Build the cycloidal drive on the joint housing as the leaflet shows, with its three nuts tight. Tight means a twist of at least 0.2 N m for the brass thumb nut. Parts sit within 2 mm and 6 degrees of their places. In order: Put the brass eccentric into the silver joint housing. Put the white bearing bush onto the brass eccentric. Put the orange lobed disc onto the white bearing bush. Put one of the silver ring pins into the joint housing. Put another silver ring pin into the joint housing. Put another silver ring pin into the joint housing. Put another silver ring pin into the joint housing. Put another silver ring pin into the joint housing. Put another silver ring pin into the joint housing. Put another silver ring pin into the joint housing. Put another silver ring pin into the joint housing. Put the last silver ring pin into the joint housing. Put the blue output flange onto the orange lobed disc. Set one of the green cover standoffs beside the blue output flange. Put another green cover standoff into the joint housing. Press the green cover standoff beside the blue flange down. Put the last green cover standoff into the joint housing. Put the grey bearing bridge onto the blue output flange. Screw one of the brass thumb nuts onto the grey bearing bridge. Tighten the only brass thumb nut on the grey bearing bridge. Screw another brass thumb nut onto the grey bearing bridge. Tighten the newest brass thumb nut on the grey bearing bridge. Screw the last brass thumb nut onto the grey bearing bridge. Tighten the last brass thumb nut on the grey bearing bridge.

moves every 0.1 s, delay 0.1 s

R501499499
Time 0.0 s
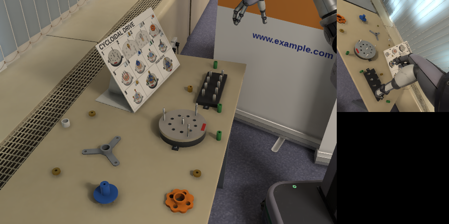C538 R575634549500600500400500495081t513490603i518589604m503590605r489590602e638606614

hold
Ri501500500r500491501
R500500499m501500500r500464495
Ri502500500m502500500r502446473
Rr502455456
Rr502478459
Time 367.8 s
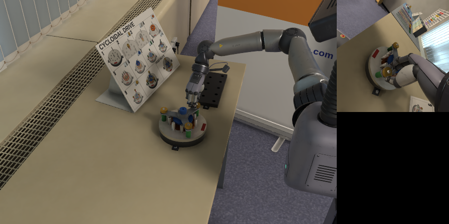C538 R529704525499600500452499412014t509525603i522554606m504549604r492536547e609643530

R507496497t499499500i497501500m499501500
R506489497t500497500i498502500m499502500
R504482496t501497500i499503500m500502500
R503476493t501496500i499503500m500502499
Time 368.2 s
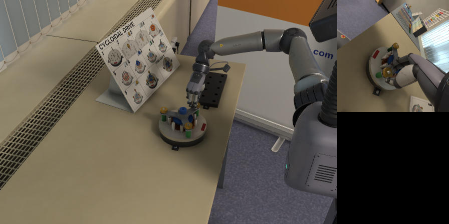C538 R531702525499600500452500413020t508523603i519557606m503553605r492536547e610643530

R501474488t502496500i500504499m500504499r500499503
R500471479t503489501i501510500m501514501r500499504
R499468470t503482501i501518499m501521501r500500505
R500466462t503476501i501524500m501525502r500499505e506498499
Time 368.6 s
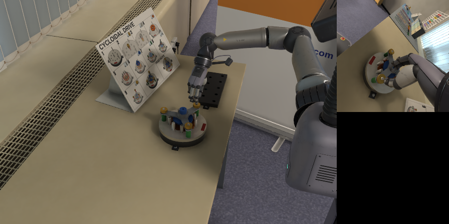C538 R531693520499600500452500412034t510516604i519564606m504561605r492535550e612641530

R500466459t502483501i501516500m501521500r500499504e504498499
R500470461t501488499i501509499r500499503e502497499
R500474466i500502499e499496499
R500479473500500500500e498496499
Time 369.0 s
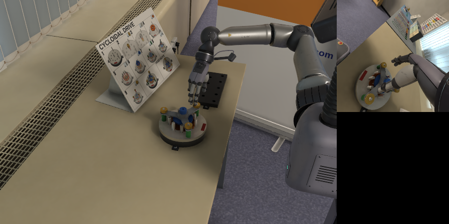C538 R531681506500600500452500412077t512495605i520584606m505585605r492534555e613639529

R500484480e498496499
R500490488t501500500i500501500e499499500
Re499499500
hold
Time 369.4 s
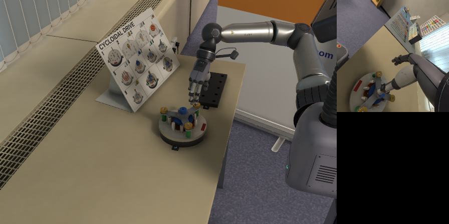C538 R531676500500600501452500412080t513493604i520586605m505586605r492534555e613638529

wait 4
R499500499
hold
hold
hold
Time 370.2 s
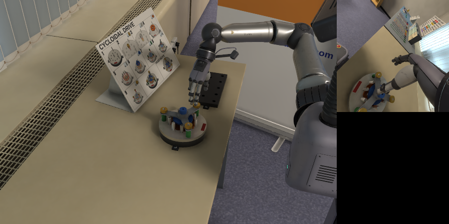C538 R531676500500600500452500412080t513493604i520586605m505586605r492534555e613638529

hold
hold
hold
hold
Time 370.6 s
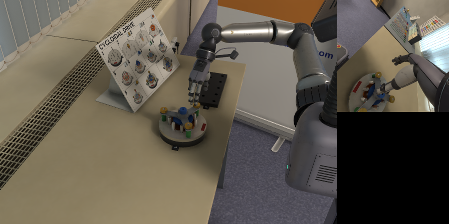C538 R531676500500600500452500412080t513493604i520586605m505586605r492534555e613638529

hold
hold
hold
hold
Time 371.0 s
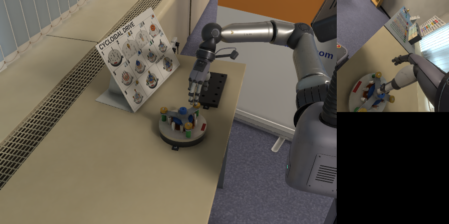C538 R531676500500600500452500412080t513493604i520586605m505586605r492534555e613638529

done
